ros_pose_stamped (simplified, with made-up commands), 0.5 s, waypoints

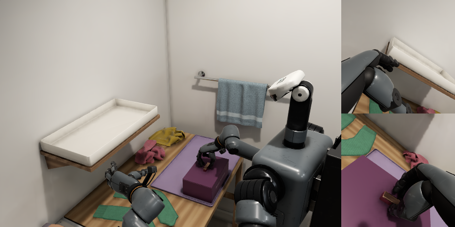R 481 -123 120, 3 3 -100, 97 22 4, 25, tips 17 26 124, 25 67 125, 6 67 125, -13 40 67. L 457 359 381, 57 -77 -28, -81 -57 -10, 96, tips 17 13 122, 29 -106 123, 6 -107 125, -18 -107 121. Base. Camera -204 837 974, 62 -65 -43, -74 -67 -4
right_pose: {position: {x: 0.4807, y: -0.1228, z: 0.1201}, orientation: {x: 0.624, y: 0.781, z: 0.020, w: 0.004}}
right_gripper: {position: 0.0246}
right_thumb: {thumb_x: 0.0170, thumb_y: 0.0262, thumb_z: 0.1238}
right_index: {index_x: 0.0254, index_y: 0.0674, index_z: 0.1251}
right_middle: {middle_x: 0.0056, middle_y: 0.0671, middle_z: 0.1249}
right_ring: {ring_x: -0.0131, ring_y: 0.0401, ring_z: 0.0666}
left_pose: {position: {x: 0.4573, y: 0.3587, z: 0.3810}, orientation: {x: 0.698, y: -0.394, z: 0.548, w: 0.241}}
left_gripper: {position: 0.0960}
left_thumb: {thumb_x: 0.0168, thumb_y: 0.0126, thumb_z: 0.1220}
left_index: {index_x: 0.0291, index_y: -0.1060, index_z: 0.1235}
left_middle: {middle_x: 0.0056, middle_y: -0.1069, middle_z: 0.1246}
left_ring: {ring_x: -0.0180, ring_y: -0.1070, ring_z: 0.1210}
base: {forward: 0.0000, left: 0.0000, turn_left: 0.000}

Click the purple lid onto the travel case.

right_pose: {position: {x: 0.4871, y: -0.1218, z: 0.1779}, orientation: {x: 0.625, y: 0.776, z: 0.068, w: 0.048}}
right_gripper: {position: 0.0522}
right_thumb: {thumb_x: 0.0170, thumb_y: 0.0117, thumb_z: 0.1238}
right_index: {index_x: 0.0264, index_y: 0.0810, index_z: 0.1250}
right_middle: {middle_x: 0.0056, middle_y: 0.0808, middle_z: 0.1249}
right_ring: {ring_x: -0.0132, ring_y: 0.0401, ring_z: 0.0661}
left_pose: {position: {x: 0.4575, y: 0.3587, z: 0.3811}, orientation: {x: 0.698, y: -0.394, z: 0.548, w: 0.241}}
